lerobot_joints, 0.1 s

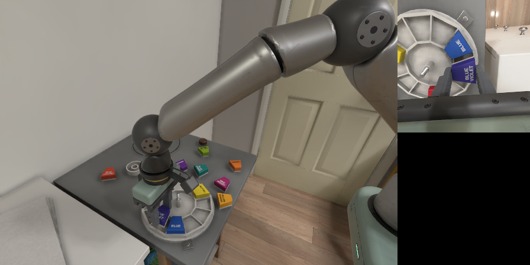R joints -21 45 10 81 -9 54 33, 579 280 881, 0 -1 -100, 0 100 -1, 39. Torso joints 495. Base. Camera 353 525 1302, 40 -76 -51, -88 -48 3
{"j1.pos": -21.5, "j2.pos": 45.3, "j3.pos": 9.6, "j4.pos": 81.4, "j5.pos": -8.9, "j6.pos": 53.9, "j7.pos": 33.3, "grip.pos": 36, "t1.pos": 494.8, "forward.pos": 0.0, "left.pos": 0.0, "turn_left.pos": 0.0}

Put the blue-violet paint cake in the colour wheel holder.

{"j1.pos": -21.6, "j2.pos": 45.8, "j3.pos": 9.5, "j4.pos": 81.7, "j5.pos": -8.9, "j6.pos": 53.2, "j7.pos": 33.5, "grip.pos": 33, "t1.pos": 494.8, "forward.pos": -0.1, "left.pos": 0.0, "turn_left.pos": 0.0}
